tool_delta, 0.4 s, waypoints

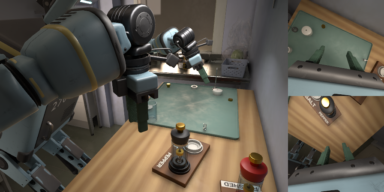R -27 232 380, 0 100 0, 48 0 -88, 39. L 267 297 836, 49 87 -11, -20 -1 -98, 71. Base. Camera 1272, -2 41 91, 100 5 0

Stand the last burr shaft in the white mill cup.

R500500500 L546365507510500485500 B500500500
